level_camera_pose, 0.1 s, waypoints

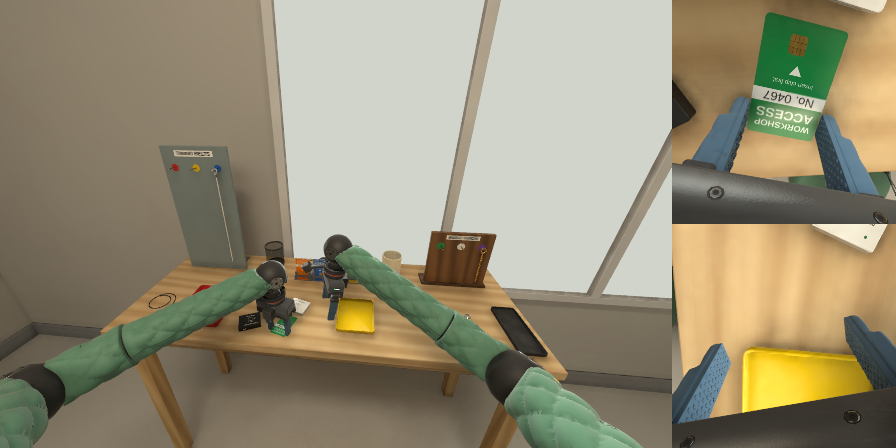R -25 579 637, -15 99 -3, -21 0 98, 92. L -181 637 597, 1 100 3, 92 0 -38, 54. Camera 650, 0 41 91, 100 0 0
R494645409485599497479500598092 L455659399501600503592500462054

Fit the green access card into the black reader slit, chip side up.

R494645409485599496478500598092 L455659399501600504592500462051
